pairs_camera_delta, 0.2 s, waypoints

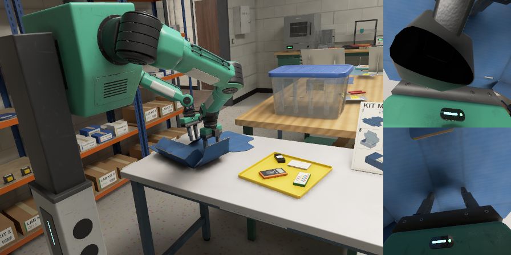R 105 108 1478, 10 94 31, 77 -27 58, 70. L 14 56 1572, 19 96 19, -76 27 -59, 26. Base. Camera 590, -9 -94 -31

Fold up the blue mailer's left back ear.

R: position x=+1 y=+9 z=+2 rotation rx=+0.3 ry=+0.2 rz=-0.4 grip=+1 | L: position x=+7 y=+17 z=-1 rotation rx=-0.5 ry=+0.2 rz=-0.5 | base forward=+0 left=+0 turn_left=+0.0
